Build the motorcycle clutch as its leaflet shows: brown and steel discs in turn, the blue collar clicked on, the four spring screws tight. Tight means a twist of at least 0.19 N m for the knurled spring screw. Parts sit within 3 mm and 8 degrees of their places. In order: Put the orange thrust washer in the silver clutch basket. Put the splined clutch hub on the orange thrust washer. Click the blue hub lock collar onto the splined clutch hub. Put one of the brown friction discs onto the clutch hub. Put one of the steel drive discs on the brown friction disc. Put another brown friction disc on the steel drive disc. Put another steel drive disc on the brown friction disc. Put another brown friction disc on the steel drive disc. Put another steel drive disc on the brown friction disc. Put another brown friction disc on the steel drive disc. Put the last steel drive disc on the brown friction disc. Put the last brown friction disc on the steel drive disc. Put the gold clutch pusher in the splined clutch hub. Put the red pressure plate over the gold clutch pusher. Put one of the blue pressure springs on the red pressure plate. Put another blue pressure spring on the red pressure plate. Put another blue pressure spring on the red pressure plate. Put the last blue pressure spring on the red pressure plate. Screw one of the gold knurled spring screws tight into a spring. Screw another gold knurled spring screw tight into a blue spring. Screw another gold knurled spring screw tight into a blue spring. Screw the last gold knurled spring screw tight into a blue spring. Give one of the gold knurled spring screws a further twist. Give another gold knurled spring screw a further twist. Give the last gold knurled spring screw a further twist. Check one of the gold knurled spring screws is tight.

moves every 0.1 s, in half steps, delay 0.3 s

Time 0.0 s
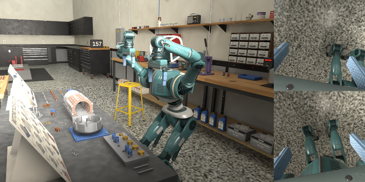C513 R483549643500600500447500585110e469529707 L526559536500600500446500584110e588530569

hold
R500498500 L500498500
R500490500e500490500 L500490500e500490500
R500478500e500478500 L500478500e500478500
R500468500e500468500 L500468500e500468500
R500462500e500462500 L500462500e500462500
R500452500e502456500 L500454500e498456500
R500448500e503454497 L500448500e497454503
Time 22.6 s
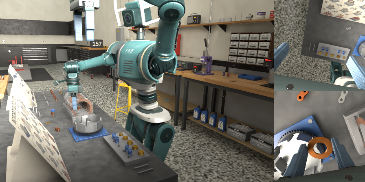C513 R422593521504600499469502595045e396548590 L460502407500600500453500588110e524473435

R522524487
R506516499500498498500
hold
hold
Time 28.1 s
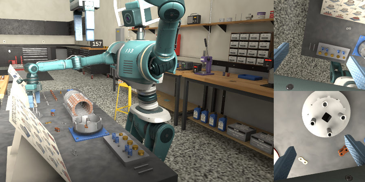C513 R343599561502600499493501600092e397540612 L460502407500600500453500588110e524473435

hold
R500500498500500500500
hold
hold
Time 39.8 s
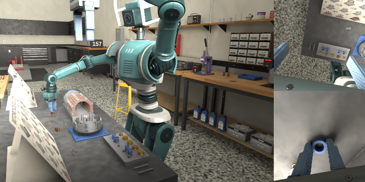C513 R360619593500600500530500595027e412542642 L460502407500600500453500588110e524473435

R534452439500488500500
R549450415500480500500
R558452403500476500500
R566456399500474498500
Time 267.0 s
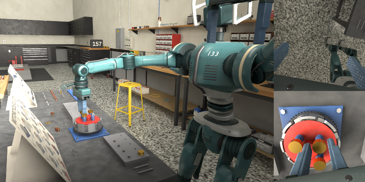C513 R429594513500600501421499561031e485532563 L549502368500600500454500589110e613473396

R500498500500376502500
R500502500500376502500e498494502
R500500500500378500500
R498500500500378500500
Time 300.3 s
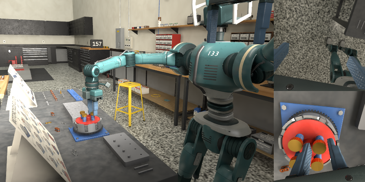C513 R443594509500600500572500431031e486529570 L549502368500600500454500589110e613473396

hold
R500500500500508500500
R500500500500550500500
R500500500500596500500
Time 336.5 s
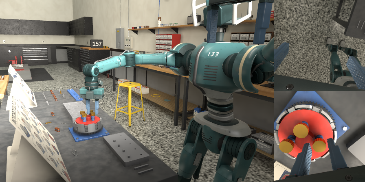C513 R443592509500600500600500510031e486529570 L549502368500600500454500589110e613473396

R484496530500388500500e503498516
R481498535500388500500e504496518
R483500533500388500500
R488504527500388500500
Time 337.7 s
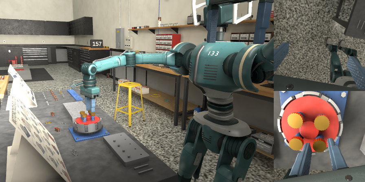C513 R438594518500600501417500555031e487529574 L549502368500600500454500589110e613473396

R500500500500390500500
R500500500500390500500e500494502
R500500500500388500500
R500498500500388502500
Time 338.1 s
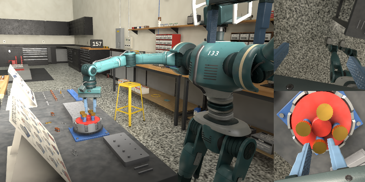C513 R438594518500600500403500477031e487530574 L549502368500600500454500589110e613473396

R500500500500388500500
R500502500500388500500
R500500498500388500500e500494498
R500500500500388500500
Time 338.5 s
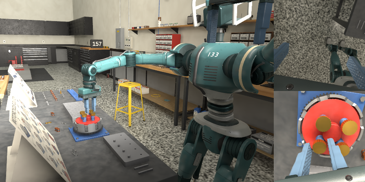C513 R438594518500600500451500413031e487530574 L549502368500600500454500589110e613474396

R498500500500390500500
R500502500500396500500
R500500498498432500500
R500500500
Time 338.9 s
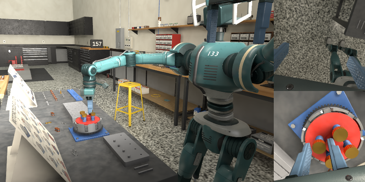C513 R438594518500600500530500405031e487529574 L549502368500600500454500589110e613473396

hold
hold
R500500500500500500469
hold
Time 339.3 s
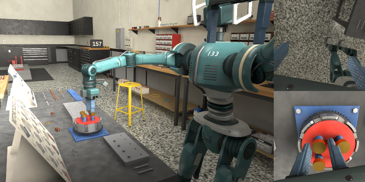C513 R438594518500600500565500424031e487530574 L549502368500600500454500589110e613473396

hold
hold
R500500500500528500500
R500500500500576500500e497494497
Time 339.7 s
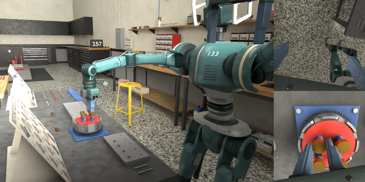C513 R438594518500600500565500424024e487530574 L549502368500600500454500589110e613473396

R500500500500608500500
R500500500500620500500
R502500500500622500500
R502500500500622500500e497496497
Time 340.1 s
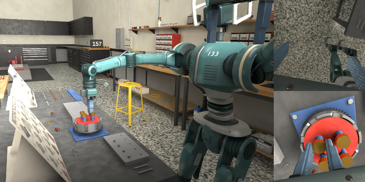C513 R438594518500600500513500401024e487529574 L549502368500600500454500589110e613473396

R502500500500622498500
R502500500500624498500
R502500500500622500500e500496500
R502500500500622500500
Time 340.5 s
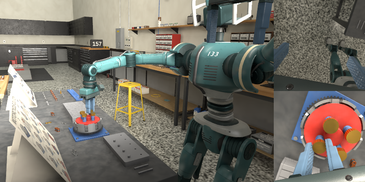C513 R438594518499600500439500421024e487529574 L549502368500600500454500589110e613473396

R502500500500622498500
R502500500500622498500
R502500500500622500500e500500498
R502500500500622500500
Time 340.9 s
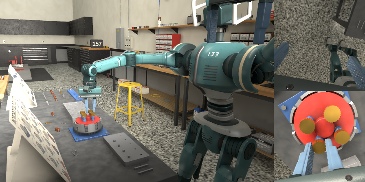C513 R438594518500600501400499510024e487529574 L548502368500600500454500589110e613473396

R502500498498622500500e500494502
R500500498498624500500
R500500498498624498500
R500500498498622498500
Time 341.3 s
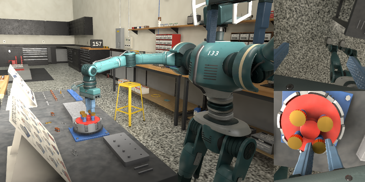C513 R438594518500600501436499577024e487529574 L548502368500600500454500589110e613473396

R500500498498622500500e500494502
R500500498498622500500
R500500498498622500500
R500500498498622500500
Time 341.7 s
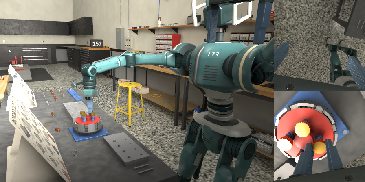C513 R438594518500600501531499595024e487529574 L549502369500600500454500589110e613473396

R500500498498622500500
R500500500500622500500e500496500
R500500500500624500500
R500500500500624500500
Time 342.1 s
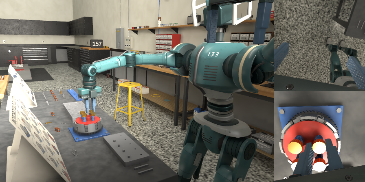C513 R438595518500600501589499545024e487530574 L548502369500600500454500589110e613473396

R500500502500598500500
R500500502500552500500
hold
hold
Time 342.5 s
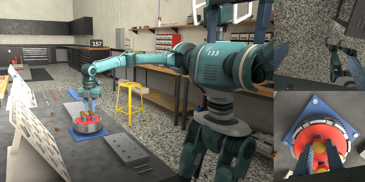C513 R438595518500600500594500466024e487530574 L548502368500600500454500589110e614473396

hold
R500500500500502500515
R500500500500502500508
hold
hold
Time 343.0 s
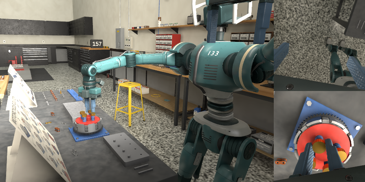C513 R438595518500600500592500460025e487530574 L549502368500600500454500589110e613473396

R500496500500492500500
R500486500500474500500e498488498
R500480500500462500500e500484502
R500480500500458500500
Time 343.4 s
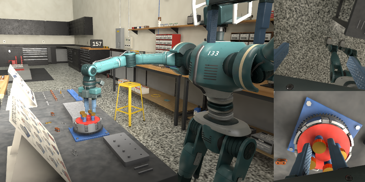C513 R438594518500600500592500461032e487530574 L549502368500600500454500589110e613473396

R495484497500458500500
R486490493500458500500
R477494487500458500500
R467498483500458500500
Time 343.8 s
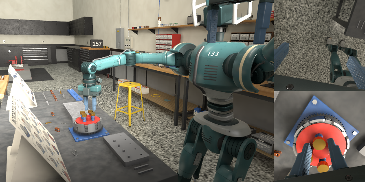C513 R438590518500600500599500490032e487527574 L549502369500600500454500589110e613473396

R465500481500460500500
R468504485500460500500
R479508488500458500500
R490514494500458502500
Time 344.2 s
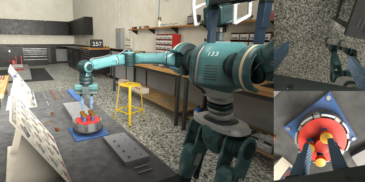C513 R432590515500600500599500517032e485528567 L549502368500600500454500589110e613473396

R498518498500458502500
R500520500500458500500e502502500
R498516500500468500500
R500508500500484500500
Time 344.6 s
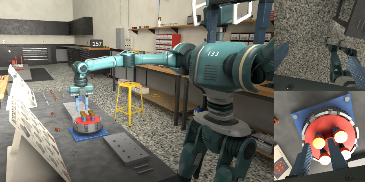C513 R429592513500600500587500549032e485530562 L549502368500600500454500589110e613473396

hold
hold
hold
R500500500500500500469
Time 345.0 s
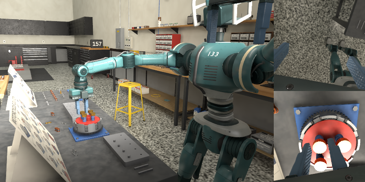C513 R429594513501600500579499562032e485530562 L549502368500600500454500589110e613473396

hold
hold
hold
hold
hold
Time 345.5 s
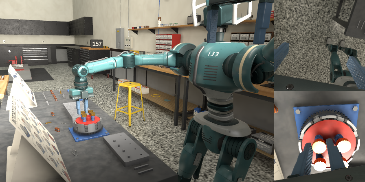C513 R429594513501600500579499562023e485530562 L549502368500600500454500589110e613473396

R498500500500524500500
R498500500500568500500
R500500500500600500500
R500500498500612500500
R500500500500614500500e500494502
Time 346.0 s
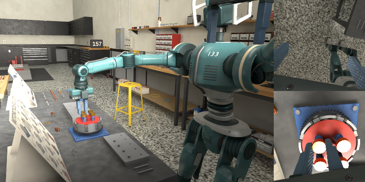C513 R429594513500600500586499552024e485530562 L549502369500600500454500589110e613473396

R500500500500614500500
R500500502500592500500
R500500500500548500500
R500500500
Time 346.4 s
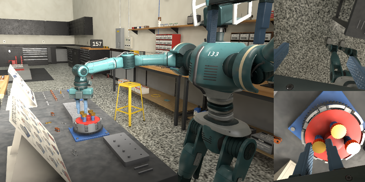C513 R429594513500600500597500476024e485530562 L548502368500600500454500589110e613473396

hold
hold
R500500500500502500514
R500500500500502500508
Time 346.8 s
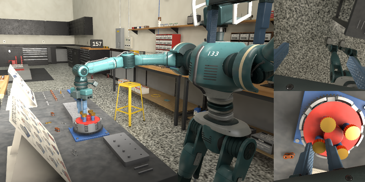C513 R429594513500600500585500448023e485530562 L549502368500600500454500589110e613473396

hold
hold
hold
hold
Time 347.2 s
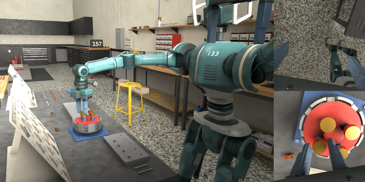C513 R429594513500600500585500447031e485530562 L549502368500600500454500589110e613473396

R500486500
R505472503500496500500
R526462523500474500500
R547460547500448500500
R563462562500424500500e524476599 Le498500500
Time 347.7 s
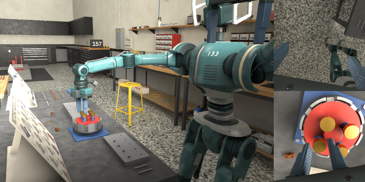C513 R429592513500600500585500448031e485529563 L548502368500600500454500589110e613473396

R573464568500408500500e530480600
R574466567502400498500e537484594
R574468565502398498500e542486587
R571470562502398498500
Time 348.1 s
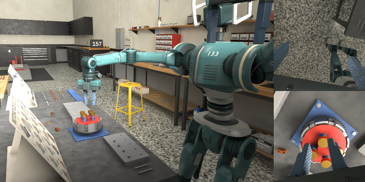C513 R441584525499600500600501496031e490525582 L549502369500600500454500589110e613473396

R569474560500398500500
R567474561500398500500
R569474562502398498500
R572474564502398498500
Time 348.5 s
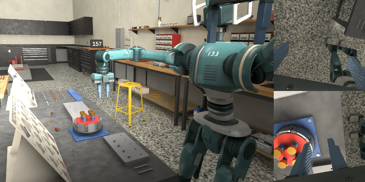C513 R456577538499600500576501565031e499523600 L549502368500600500454500589110e613473396

R576476565502398500500
R581474568502398500500
R581476570502402498500
R569480560502422498500
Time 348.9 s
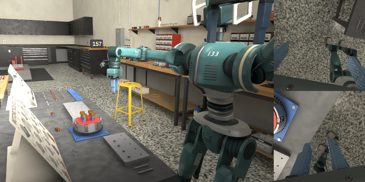C513 R473571553499600500504500600031e512524614 L549502368500600500454500589110e613473396

R550488542502448498500
R527494521502474500500
hold
hold
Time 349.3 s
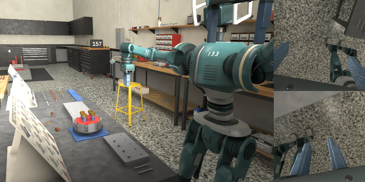C513 R486567564500600500455500589031e527526624 L549502369500600500454500589110e613473396

R498500500500500498500
hold
hold
hold
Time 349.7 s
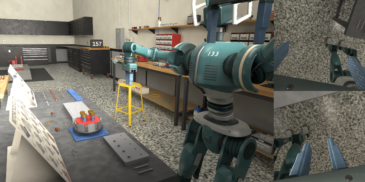C513 R487567564500600500454500589031e528526625 L549502368500600500454500589110e613473396

hold
hold
hold
hold
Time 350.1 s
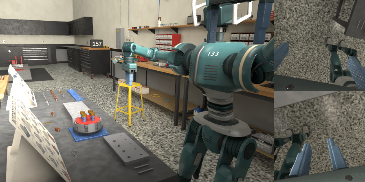C513 R487567564500600500454500589031e528526625 L549502368500600500454500589110e613473396

hold
hold
hold
hold
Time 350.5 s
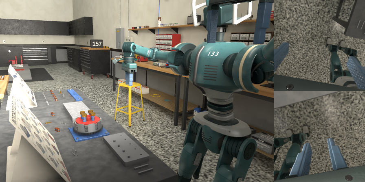C513 R487567564500600500454500589031e528526625 L549502368500600500454500589110e613473396

done
